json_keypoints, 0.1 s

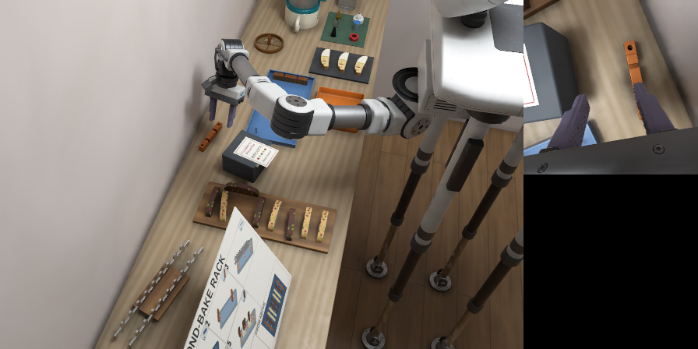R 776 -36 956, 9 33 -94, 96 -28 -1, 52. Base. Camera 465 1083 2107, 10 -62 -77, -98 -18 2
{"arm": {"points": [765.7, -76.1, 1068.6, 741.8, -25.7, 956.4, 810.6, -46.1, 955.6]}, "base": [0.0, 0.0, 0.000]}

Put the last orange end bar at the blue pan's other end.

{"arm": {"points": [788.1, -73.6, 1031.4, 765.9, -20.8, 920.0, 834.6, -41.2, 919.8]}, "base": [-0.1, 0.1, 0.000]}
